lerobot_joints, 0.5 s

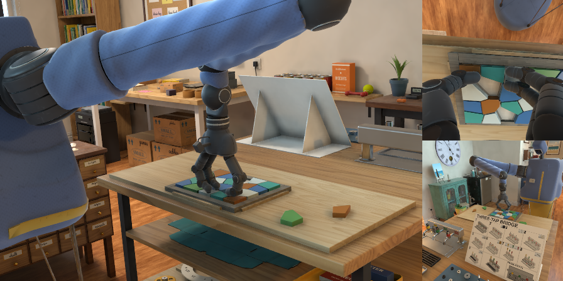R joints 113 47 -116 140 -72 4 83, 509 -218 881, -1 2 -100, -11 99 2, 46, tips 0 -35 159, 15 33 160, -15 33 160. Torso joints 618. Camera -273 -1321 1341, 55 80 -23, 81 -58 -6
{"j1.pos": 113.1, "j2.pos": 47.2, "j3.pos": -116.4, "j4.pos": 139.5, "j5.pos": -71.8, "j6.pos": 3.6, "j7.pos": 82.7, "grip.pos": 30, "thumb_x.pos": 0.0, "thumb_y.pos": -35.0, "thumb_z.pos": 158.8, "index_x.pos": 15.2, "index_y.pos": 33.5, "index_z.pos": 160.4, "middle_x.pos": -15.2, "middle_y.pos": 33.4, "middle_z.pos": 160.4, "t1.pos": 617.9}

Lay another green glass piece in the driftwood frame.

{"j1.pos": 116.6, "j2.pos": 53.6, "j3.pos": -117.4, "j4.pos": 138.8, "j5.pos": -73.9, "j6.pos": 6.3, "j7.pos": 70.2, "grip.pos": 32, "thumb_x.pos": 0.0, "thumb_y.pos": -36.2, "thumb_z.pos": 159.7, "index_x.pos": 15.2, "index_y.pos": 34.8, "index_z.pos": 160.8, "middle_x.pos": -15.2, "middle_y.pos": 34.7, "middle_z.pos": 160.9, "t1.pos": 617.5}
